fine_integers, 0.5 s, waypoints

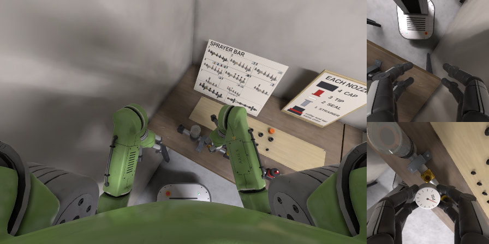R 320 -153 132, 0 0 -100, 41 -91 0, 34, tips 19 -25 146, 18 25 146, -18 24 146, -18 -25 146. L 297 150 167, 0 1 -100, -1 100 1, 60, tips 18 38 147, 18 -38 147, -18 -38 147, -18 38 147. Base. Head 0 63. Camera 94 0 806, 45 0 -89, 0 -100 0
32030,-15297,13206,30694,6584,-80,3414,1904,-2523,14592,1842,2492,14597,-1842,2364,14580,-1842,-2478,14570,29679,15031,16733,105,-31406,-97,5951,1814,3764,14655,1842,-3787,14663,-1842,-3813,14703,-1842,3769,14688,0,0,0,11,11009

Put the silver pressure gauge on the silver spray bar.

34659,-14161,12944,30698,6571,-74,1861,1862,-1325,14197,1842,585,13989,-1842,567,13981,-1842,-489,13876,29698,15033,16730,106,-31399,-92,5946,1815,3780,14656,1842,-3761,14654,-1842,-3845,14706,-1842,3801,14691,-10,-8,2,8,11007
